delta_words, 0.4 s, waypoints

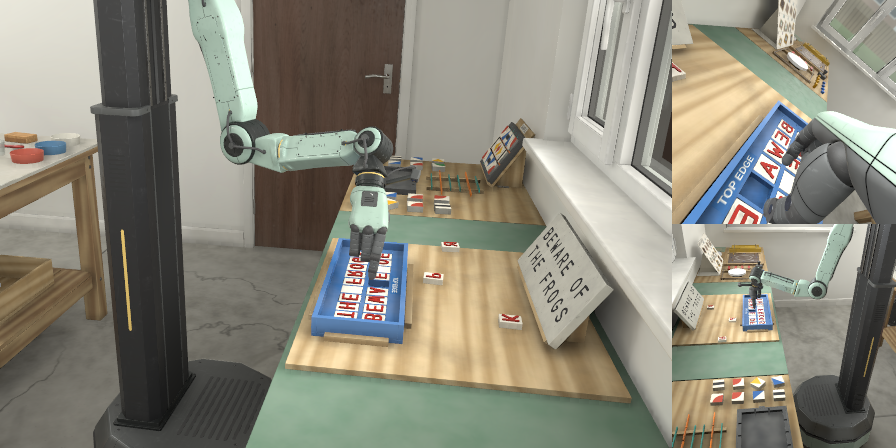R 98 532 1253, 0 100 -1, -11 -1 -99, 32, tips 19 21 149, 20 92 150, 8 52 88, -13 49 79. Base. Camera 614, 1 33 94, 100 -3 0

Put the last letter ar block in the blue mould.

R right 95 down 1 away 123 ccw 1 open 1t500500500i499500500m500500501r500500501 B500500500
